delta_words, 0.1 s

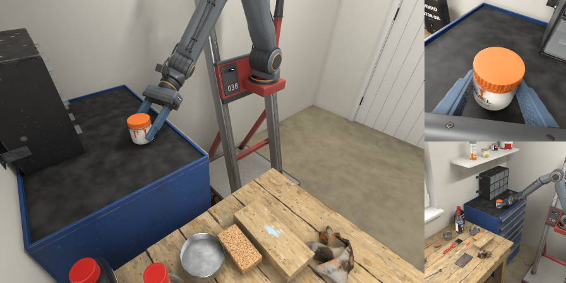R -240 419 604, -46 53 -71, -84 0 54, 68. Camera 593, -2 61 80, 100 3 0

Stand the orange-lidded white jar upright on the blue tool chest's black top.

R down 1 close 10
